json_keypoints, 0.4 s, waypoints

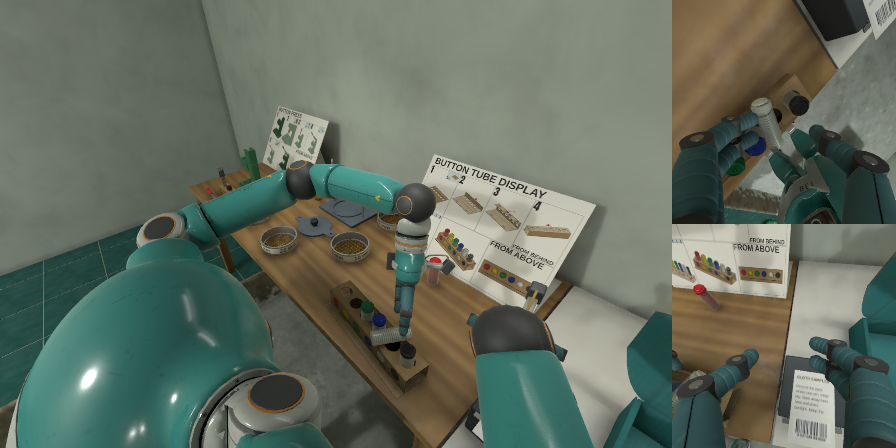R 464 -341 191, 66 13 -74, 20 -98 1, 55, tips 0 -37 145, 12 36 147, -12 36 147. L 404 -165 130, -26 -20 -95, -71 -62 33, 55, tips 0 37 146, 12 -36 147, -12 -36 147. Base. Camera 71 -423 646, 48 67 -57, 79 -61 -6
{"right": {"points": [384.2, -356.3, 279.2, 455.9, -303.8, 190.2, 471.2, -377.6, 190.9], "thumb": [0.0, -36.8, 145.3], "index": [11.5, 35.6, 146.7], "middle": [-11.5, 35.7, 146.8]}, "left": {"points": [434.9, -141.6, 243.4, 376.7, -188.7, 142.3, 430.4, -141.7, 117.7], "thumb": [0.0, 36.6, 145.9], "index": [11.5, -35.8, 147.1], "middle": [-11.5, -36.0, 146.8]}, "base": [0.0, 0.0, 0.000]}

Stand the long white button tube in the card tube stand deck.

{"right": {"points": [384.2, -356.3, 279.2, 455.8, -303.7, 190.2, 471.2, -377.6, 190.9], "index": [11.5, 35.5, 146.8], "middle": [-11.5, 35.9, 146.9]}, "left": {"points": [479.9, -155.9, 212.2, 395.9, -189.5, 124.8, 430.7, -127.5, 99.9], "thumb": [0.0, 36.4, 146.0], "index": [11.5, -36.2, 147.1], "middle": [-11.5, -36.2, 146.8]}, "base": [-0.2, -0.2, 0.000]}
